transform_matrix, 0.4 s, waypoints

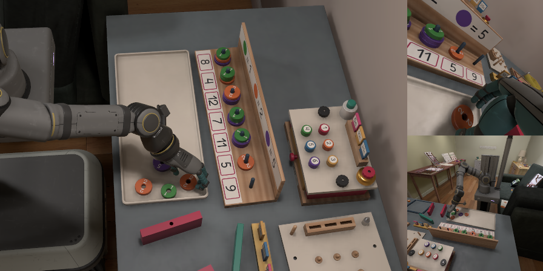R 482 -225 34, 0 0 -100, 86 -52 0, 47, tips 13 10 104, 17 69 105, 3 69 105. Base. Camera 385 -813 1226, 10 50 -86, 99 -10 6
matrix: 0.518 0.855 0.000 0.482 0.855 -0.518 0.003 -0.225 0.003 -0.002 -1.000 0.034; gripper: 0.047; thumb: 0.013 0.010 0.104; index: 0.017 0.069 0.105; middle: 0.003 0.069 0.105
base: 0.000 0.000 0.000

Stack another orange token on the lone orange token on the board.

matrix: 0.553 0.833 0.000 0.483 0.833 -0.553 0.004 -0.226 0.003 -0.002 -1.000 0.016; gripper: 0.037; thumb: 0.013 0.012 0.104; index: 0.017 0.064 0.105; middle: 0.003 0.065 0.105
